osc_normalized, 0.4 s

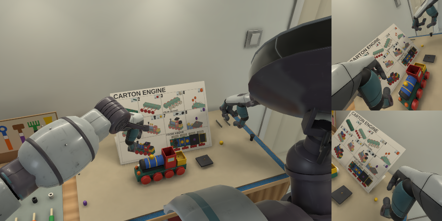R 690 -249 151, 1 4 -100, 97 24 2, 13, tips 25 34 133, 26 81 135, 8 54 92. L 662 176 176, 6 -5 -100, -87 49 -7, 15, tips 24 -34 133, 26 -83 135, 9 -54 92. Base. Camera -66 326 822, 78 -28 -56, -33 -94 2

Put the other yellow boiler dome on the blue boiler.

[0.184, -0.056, -0.541, -0.030, -0.041, -0.223, 0.76, 0.000, 0.000, 0.000, 0.000, 0.000, 0.000, 0.000, 0.000, 0.000, 0.092, 0.229, 0.267, -0.005, 0.024, 0.026, 0.75, 0.000, 0.000, 0.000, 0.000, 0.000, 0.000, 0.000, 0.000, 0.000, 0.000, 0.000, 0.000]
